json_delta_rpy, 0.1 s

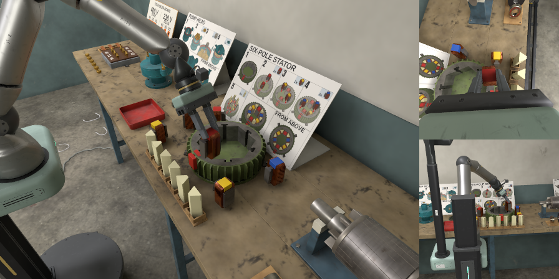R 532 -313 193, 12 -56 -82, -98 -21 0, 30. Camera 222 -854 656, 39 68 -62, 86 -52 -3

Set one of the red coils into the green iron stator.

{"arm": {"position": {"x": 8.7, "y": 18.7, "z": -3.0}, "rotation": {"roll": 0.2, "pitch": 0.0, "yaw": -3.5}, "grip": 0.00}}
